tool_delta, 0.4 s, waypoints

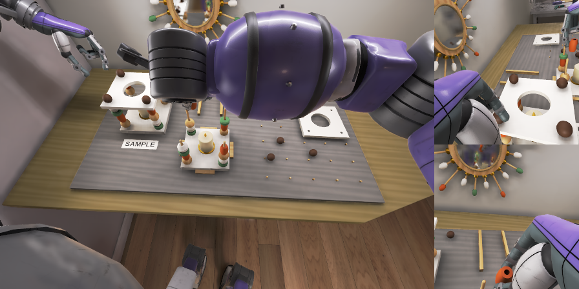R -60 310 312, -28 95 17, 50 0 87, 8, tips 15 30 124, 16 61 125, 7 45 63, -10 43 56. L -339 302 428, 22 91 -35, -86 1 -50, 21, tips 15 -22 124, 15 -73 125, 6 -43 74, -10 -40 66. Base. Head 20 59. Camera 492, 0 86 52, 100 0 0

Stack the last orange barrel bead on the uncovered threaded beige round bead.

R500500500500500500492t501514496i502487496m500500500r500499500 L432519555505499485501t499499500i500500500m500500500r500500500 B500500500 E500499
